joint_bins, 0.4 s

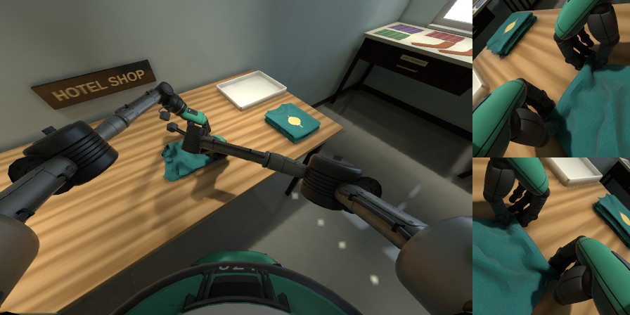R joints 59 0 -78 76 18 -94 102, 499 90 821, 0 10 -100, 86 -51 -5, 3, tips 17 43 122, 20 62 126, 3 60 125, -13 55 122, -28 57 110. L joints 71 20 -66 35 101 -74 -78, 601 156 823, -9 3 -100, -13 99 4, 2, tips 17 -43 122, 22 -61 126, 4 -59 125, -13 -54 122, -28 -55 109. Torso joints 276. Base. Head 0 48. Camera 117 -1 1322, 60 0 -80, 0 -100 0

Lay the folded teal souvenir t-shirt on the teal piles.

151 122 120 139 144 104 133 0 128 128 128 128 127 128 128 128 128 128 128 128 128 128 128 127 161 137 182 133 124 150 0 128 127 128 128 129 128 128 128 128 128 129 128 128 129 128 128 128 128 128 128 128
